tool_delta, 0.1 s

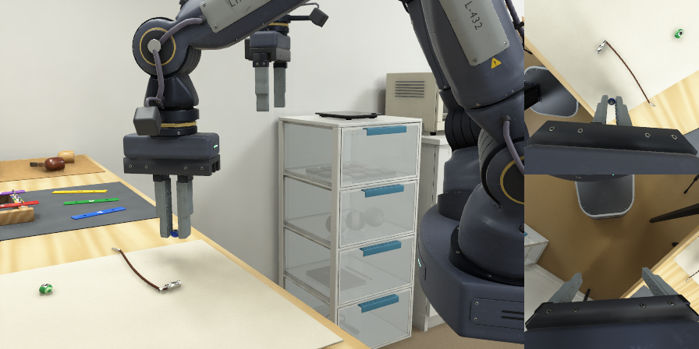R 17 43 907, 0 100 0, -27 0 -96, 110. L -113 187 615, 0 100 0, -98 0 20, 13. Camera 230, 0 19 98, 100 1 0

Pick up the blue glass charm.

R500500500500500500500 L471486508501499485497
